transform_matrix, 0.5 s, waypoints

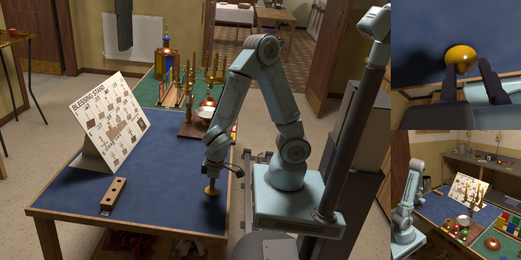R 350 200 35, 0 0 -100, 0 -100 0, 32. Base. Camera 331 1065 731, 9 -87 -48, -99 -14 6
matrix: 1.000 0.002 0.003 0.350 0.002 -1.000 -0.001 0.200 0.003 0.001 -1.000 0.035; gripper: 0.032
base: 0.000 0.000 0.000

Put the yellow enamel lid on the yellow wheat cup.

matrix: 1.000 0.001 0.003 0.350 0.001 -1.000 -0.001 0.200 0.003 0.001 -1.000 0.035; gripper: 0.008
base: 0.000 0.001 0.000
